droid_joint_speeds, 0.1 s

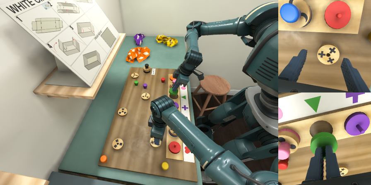R joints 71 33 -88 120 -125 89 -94, 404 -79 92, 29 1 -96, -1 100 1, 6. L joints 77 46 -89 97 -99 83 -139, 474 214 87, 0 -1 -100, 19 98 -1, 64. Torso joints 427. Base. Camera 482 496 658, 15 -67 -73, -99 -16 -6

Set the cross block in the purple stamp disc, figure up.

[-0.01, 0.03, -0.01, 0.02, -0.02, -0.01, 0.00, 1.00, -0.10, -0.08, -0.07, -0.19, -0.11, -0.13, -0.24, 0.42, 0.000, 0.000, 0.000, 0.00]
